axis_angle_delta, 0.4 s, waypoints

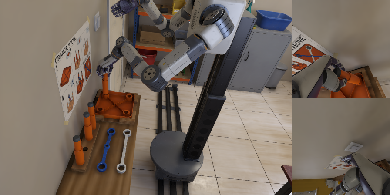R 505 -66 544, -3 99 14, 90 8 -43, 96, tips 15 -12 123, 21 106 124, 4 106 125, -13 107 122, -28 104 102. L 576 74 181, 0 1 -100, -96 -29 0, 19, tips 16 -30 124, 24 -64 125, 6 -64 124, -10 -40 63, -21 -40 57. Base. Camera 347 1073 839, -2 -78 -62, -99 -5 10

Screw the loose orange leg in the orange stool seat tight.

right position: 0.0 0.0 0.0
left position: 0.0 0.0 -0.1; rotation: -0.02 0.01 -1.00 49.7; gripper: 0.4; thumb: 0.1 -2.2 -0.7; index: -0.2 1.3 -0.4; middle: -0.1 0.8 -0.3; ring: 0.0 0.0 -0.4; little: 0.0 0.0 -0.3
